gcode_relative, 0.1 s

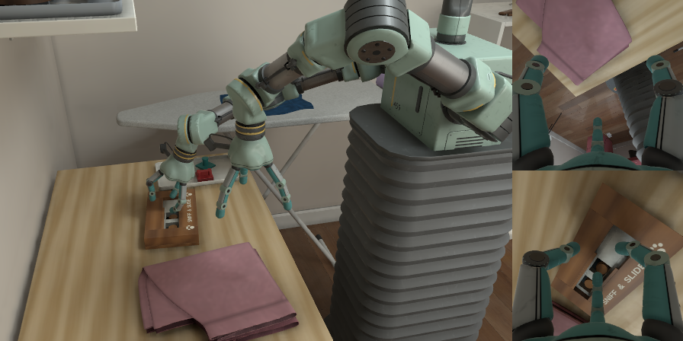R 689 -192 843, 36 -11 -93, -93 2 -36, 59, tips 0 -38 147, 32 19 147, -33 19 147. L 511 117 1019, 0 0 -100, 0 -100 0, 142, tips 0 82 147, 71 -41 147, -71 -41 147. Base. Camera 683 968 1568, -19 -85 -49, -98 21 1

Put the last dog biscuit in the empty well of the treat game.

T1 G91 G1 X-0.5 Y0.0 Z-4.2 A0.0 B0.0 C0.0 S59.5
